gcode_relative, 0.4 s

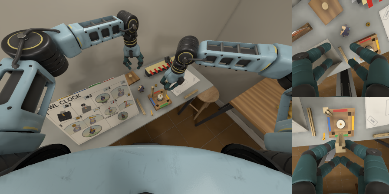R 430 -124 249, 10 5 -99, 41 -91 0, 10, tips 18 -13 131, 19 14 131, -19 6 128, -19 -6 128. L 574 68 260, 2 -2 -100, 0 -100 2, 34, tips 19 25 131, 19 -25 131, -19 -24 131, -19 25 131. Base. Head 0 60. Camera 121 -1 669, 50 0 -87, 0 -100 0

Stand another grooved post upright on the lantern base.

T1 G91 G1 X-20.7 Y19.7 Z-58.5 A0.6 B-0.9 C-0.2 S0.0
T2 G91 G1 X-10.8 Y79.1 Z-7.8 A0.3 B0.2 C-13.8 S35.2
